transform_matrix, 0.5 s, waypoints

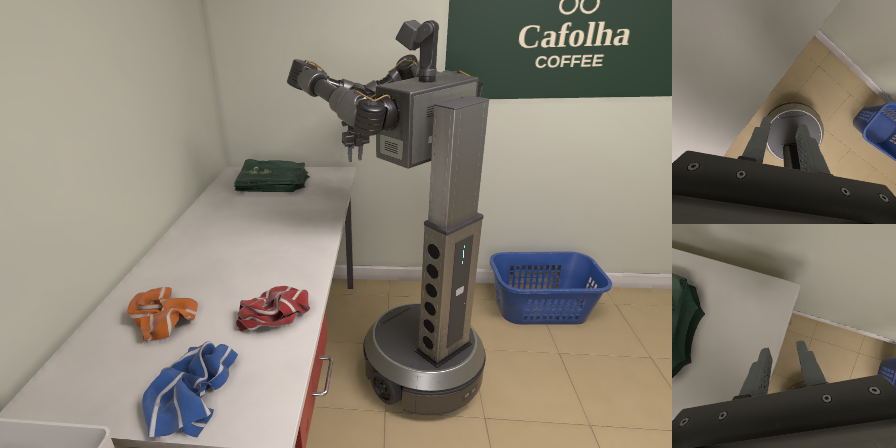R 661 -159 980, 36 -9 -93, -24 -97 0, 34. L 379 81 1041, 16 -6 -99, -32 -95 0, 34. Base. Camera -1134 1292 1723, 72 -52 -46, -60 -80 -4
right matrix: 0.900 -0.241 0.362 0.661 -0.224 -0.971 -0.087 -0.159 0.373 -0.002 -0.928 0.980; gripper: 0.034
left matrix: 0.933 -0.323 0.158 0.379 -0.318 -0.946 -0.059 0.081 0.169 0.004 -0.986 1.041; gripper: 0.034
base: 0.000 0.000 0.000

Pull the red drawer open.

right matrix: 0.899 -0.240 0.366 0.660 -0.224 -0.971 -0.087 -0.159 0.376 -0.004 -0.927 0.981
left matrix: 0.932 -0.324 0.161 0.378 -0.319 -0.946 -0.058 0.081 0.171 0.003 -0.985 1.041
base: -0.124 0.013 -0.208
